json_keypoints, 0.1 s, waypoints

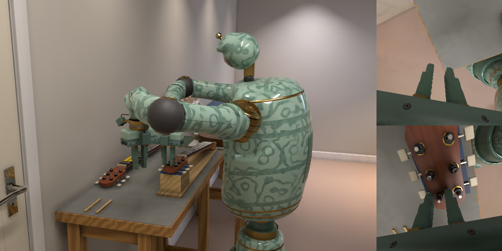R 363 24 127, 0 -1 -100, -100 8 0, 20. L 381 274 193, 1 0 -100, -60 -80 -1, 20. Base. Camera -90 1447 606, 25 -94 -22, -97 -26 1
{"right": {"points": [363.1, 24.7, 247.1, 383.1, 22.3, 127.1, 343.1, 25.5, 127.1]}, "left": {"points": [380.1, 273.4, 312.7, 369.1, 257.6, 192.6, 392.8, 289.6, 192.8]}, "base": [0.0, 0.0, 0.000]}

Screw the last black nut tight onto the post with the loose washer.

{"right": {"points": [362.5, 24.6, 247.0, 372.1, 27.5, 127.0, 353.5, 19.9, 127.0]}, "left": {"points": [379.4, 273.0, 313.2, 368.7, 257.4, 193.0, 392.7, 289.3, 193.3]}, "base": [0.3, -0.1, 0.000]}
